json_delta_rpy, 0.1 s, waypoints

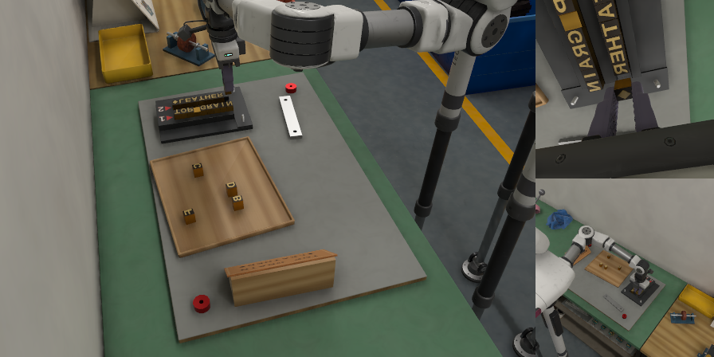R 650 -279 80, 0 -1 -100, -4 -100 1, 18. Base. Camera 822 780 772, -17 -71 -68, -96 26 -3

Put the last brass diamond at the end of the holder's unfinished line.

{"arm": {"position": {"x": 1.0, "y": 0.0, "z": -7.0}, "rotation": {"roll": 0.0, "pitch": -0.2, "yaw": 0.4}, "grip": 0.00}, "base": {"forward": -0.6, "left": -0.4, "turn_left": 0.0}}
